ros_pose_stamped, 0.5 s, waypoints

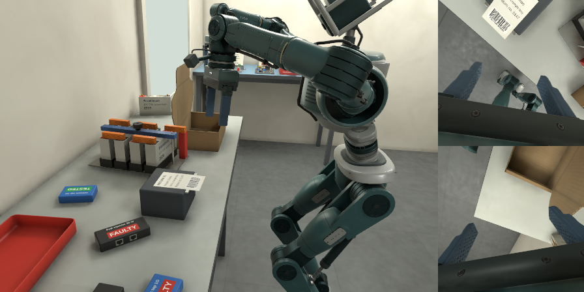R 477 -226 267, -1 0 -100, 81 59 -1, 110. L 403 349 225, 6 10 -99, 49 -87 -5, 86. Base. Camera 295 1107 460, 12 -92 -38, -99 -14 2
right_pose: {position: {x: 0.4773, y: -0.2262, z: 0.2674}, orientation: {x: -0.451, y: -0.892, z: 0.002, w: 0.007}}
right_gripper: {position: 0.1100}
left_pose: {position: {x: 0.4033, y: 0.3492, z: 0.2250}, orientation: {x: -0.966, y: -0.252, z: -0.042, w: 0.038}}
left_gripper: {position: 0.0860}
base: {forward: 0.0000, left: 0.0000, turn_left: 0.000}

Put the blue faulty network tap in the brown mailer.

right_pose: {position: {x: 0.5848, y: -0.2236, z: 0.2624}, orientation: {x: -0.693, y: -0.721, z: 0.003, w: 0.001}}
left_pose: {position: {x: 0.4190, y: 0.4938, z: 0.1748}, orientation: {x: -0.894, y: -0.434, z: -0.079, w: 0.071}}
base: {forward: -0.0004, left: -0.0002, turn_left: 0.000}
